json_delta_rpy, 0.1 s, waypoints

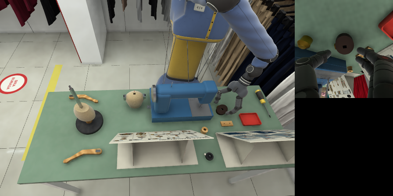R 660 165 46, 35 -30 -89, 76 64 8, 75, tips 0 -50 176, 15 48 178, -15 48 178. Base. Camera 1263 -248 904, -57 -5 -82, -13 99 3

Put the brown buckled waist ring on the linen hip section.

{"arm": {"position": {"x": 1.0, "y": 1.9, "z": -9.8}, "rotation": {"roll": 0.1, "pitch": 0.3, "yaw": 0.5}, "grip": 0.50, "thumb": {"thumb_x": 0.0, "thumb_y": -0.3, "thumb_z": 0.0}, "index": {"index_x": 0.0, "index_y": 0.5, "index_z": -0.2}, "middle": {"middle_x": 0.0, "middle_y": 0.2, "middle_z": -0.3}}, "base": {"forward": -0.3, "left": -0.1, "turn_left": 0.0}}
